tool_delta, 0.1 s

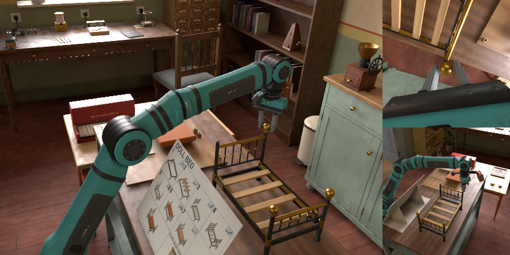R 296 649 1167, 0 100 0, -84 0 54, 36. Base. Camera 889, 2 49 87, 100 -3 0

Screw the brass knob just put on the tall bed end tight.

R500499500500500439500 B500500500
